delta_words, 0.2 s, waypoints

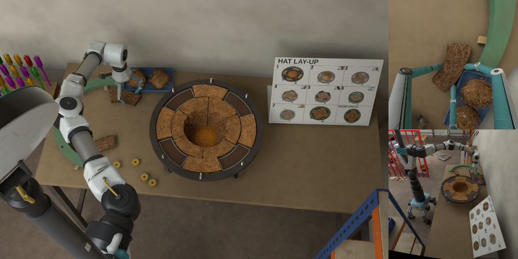R -335 1728 1109, 0 100 -1, 24 1 97, 66, tips 0 -40 199, 33 19 199, -34 20 199. Base. Camera 1748, -2 88 47, 100 2 0

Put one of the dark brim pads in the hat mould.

R right 1 up 21 tipaway 1 close 15t500504500i498497500m502498499 B500500500
